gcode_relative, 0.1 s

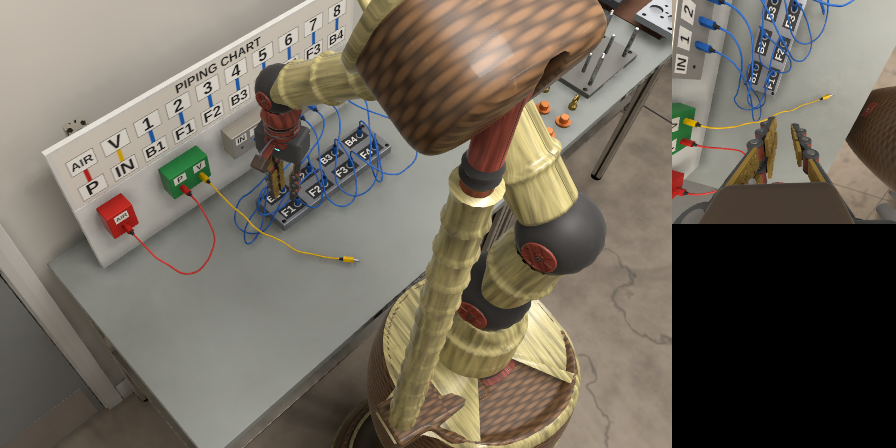R 466 156 224, 1 0 -100, -81 -58 -1, 23. Base. Camera -272 497 1287, 48 -30 -83, -50 -86 2

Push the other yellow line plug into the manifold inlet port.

G91 G1 X-10.5 Y-10.7 Z-0.8 A0.1 B0.1 C-7.4 S22.5
